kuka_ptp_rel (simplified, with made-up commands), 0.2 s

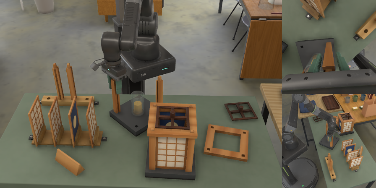R joints 35 32 97 0 50 39, 379 -304 157, 0 0 -100, -96 -27 0, 42. Torso joints 479. Base. Camera 1502 -703 1013, -73 34 -60, 43 90 -2

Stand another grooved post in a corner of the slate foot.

PTP_REL {A1 0.03, A2 -3.04, A3 -1.67, A4 -0.02, A5 4.72, A6 0.00}
